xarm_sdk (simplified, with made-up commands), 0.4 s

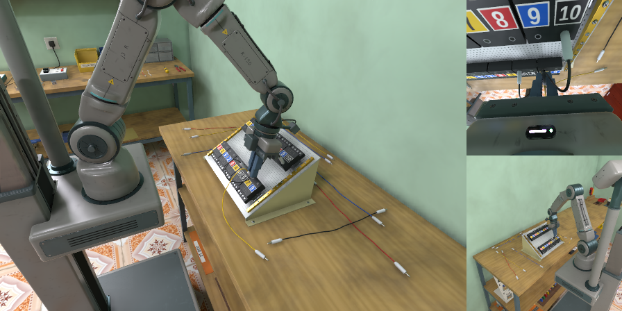R 431 -141 109, -24 1 -97, 2 -100 -1, 8. Base. Camera 124 -675 564, 35 76 -55, 91 -41 1
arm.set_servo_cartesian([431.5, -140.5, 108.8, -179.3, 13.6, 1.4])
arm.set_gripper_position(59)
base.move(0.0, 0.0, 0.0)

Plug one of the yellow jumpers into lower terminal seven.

arm.set_servo_cartesian([440.9, -140.3, 95.1, -179.4, 13.3, 1.4])
arm.set_gripper_position(0)
